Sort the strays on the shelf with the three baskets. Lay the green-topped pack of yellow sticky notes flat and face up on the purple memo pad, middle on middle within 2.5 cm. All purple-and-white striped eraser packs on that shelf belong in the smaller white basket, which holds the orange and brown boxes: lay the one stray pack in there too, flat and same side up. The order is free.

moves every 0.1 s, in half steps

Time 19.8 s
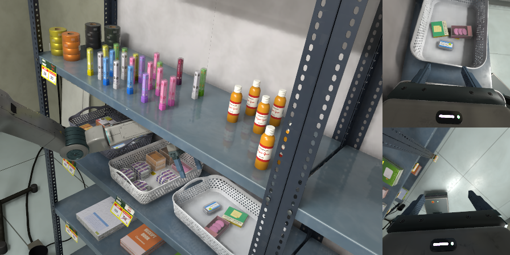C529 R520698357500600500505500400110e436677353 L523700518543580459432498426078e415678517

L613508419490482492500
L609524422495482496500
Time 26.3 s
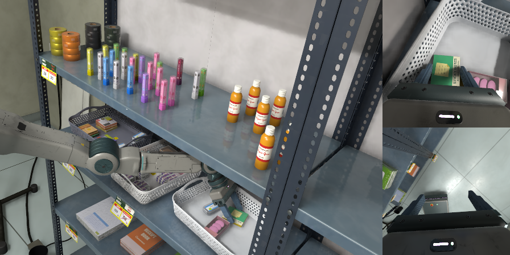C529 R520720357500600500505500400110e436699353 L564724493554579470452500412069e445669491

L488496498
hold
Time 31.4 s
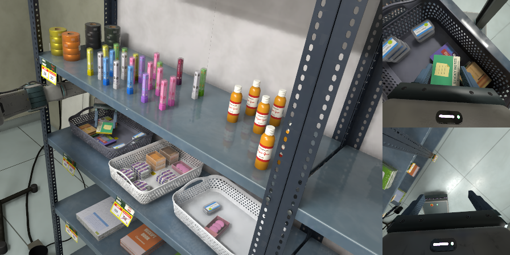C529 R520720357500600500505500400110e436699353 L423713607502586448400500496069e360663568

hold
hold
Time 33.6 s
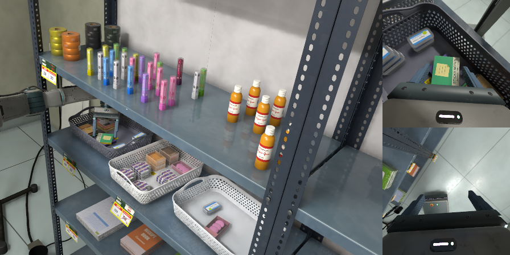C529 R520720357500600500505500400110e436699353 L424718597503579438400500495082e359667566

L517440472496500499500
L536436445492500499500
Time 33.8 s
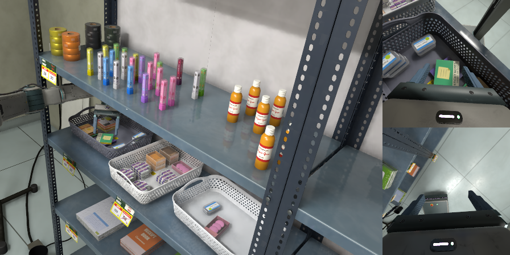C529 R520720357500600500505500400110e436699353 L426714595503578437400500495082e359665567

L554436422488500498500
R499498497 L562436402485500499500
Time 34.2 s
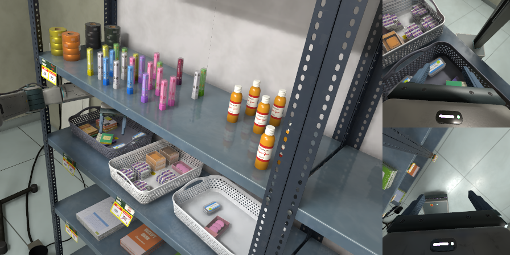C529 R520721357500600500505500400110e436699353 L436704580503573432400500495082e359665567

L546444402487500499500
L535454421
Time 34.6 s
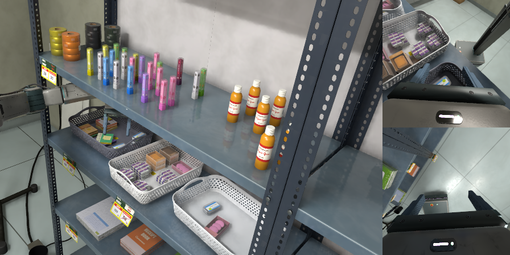C529 R520720357500600500505500400110e436699353 L442697568503570429400500496082e360665567

L505488481
L499494491498500499500
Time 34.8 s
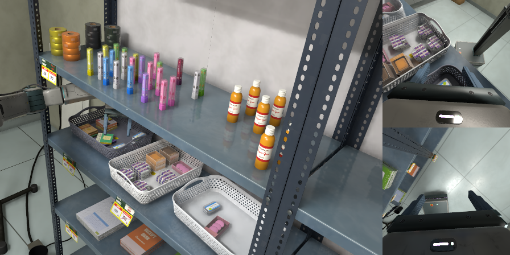C529 R520720357500600500505500400110e436699353 L443697567503570429400500496082e360666567

hold
L497496497
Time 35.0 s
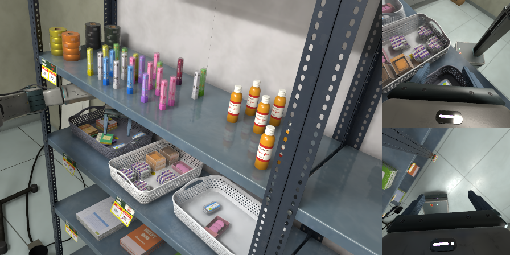C529 R520720357500600500505500400110e436699353 L443697567503570428400500496082e360666567

hold
hold
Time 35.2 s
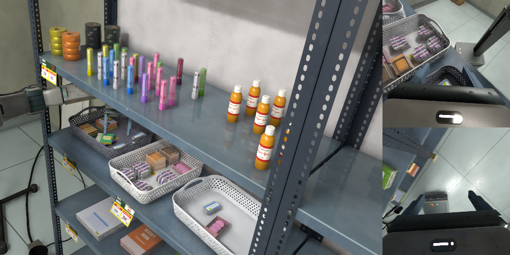C529 R520720357500600500505500400110e436699353 L443696567503569428400500496082e360666567

hold
hold
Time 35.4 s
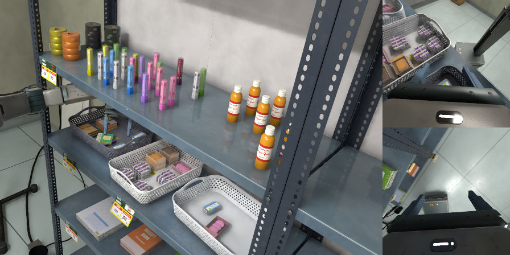C529 R520720357500600500505500400110e436699353 L443697567503569428400500496082e360666567

hold
hold
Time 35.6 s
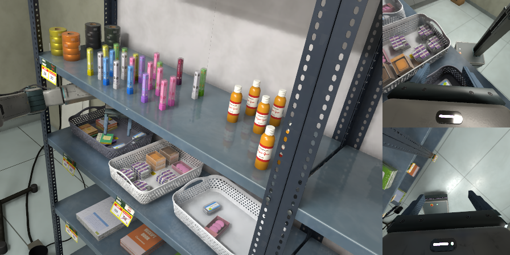C529 R520720357500600500505500400110e436699353 L443697567503569428400500496082e360666567

done
